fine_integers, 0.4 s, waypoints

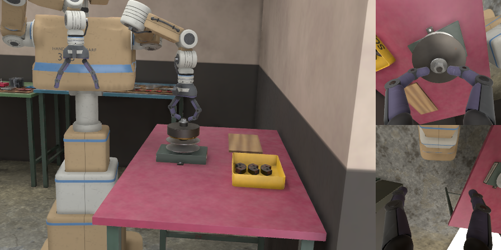R 284 7 280, 0 0 -100, 0 100 0, 126, tips 0 -74 146, 0 74 147. L 305 411 152, -1 0 -100, -53 -85 1, 33, tips 0 25 130, 0 -24 131. Base. Camera 1871 270 513, -97 10 -23, 9 100 3
28386,712,27996,2,-31398,26,12610,0,-7438,14612,0,7362,14674,30461,41092,15224,30148,-8707,-139,3262,0,2487,13040,0,-2435,13103,0,0,0

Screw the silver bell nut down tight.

28407,722,27988,0,-31388,30,12610,0,-7436,14613,0,7360,14675,30526,41068,15621,30030,-9100,41,3252,0,2505,13044,0,-2477,13101,-19,15,-1
